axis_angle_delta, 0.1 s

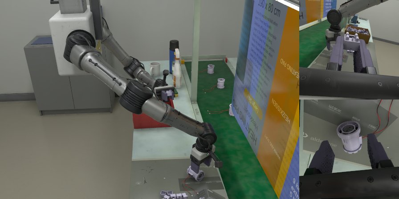R 545 -474 837, -7 8 -99, -79 -61 0, 61. L 434 -180 1028, 20 -96 19, -98 -21 0, 21. Base. Camera 327 -1498 1712, 1 88 -47, 100 -3 -4

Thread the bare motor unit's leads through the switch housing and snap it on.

right position: 0.6 -0.6 -1.2; rotation: 0.79 0.61 0.08 4.9; gripper: 7.4
left position: 0.0 0.0 0.0; gripper: 0.0
base: 0.0 0.0 0.0
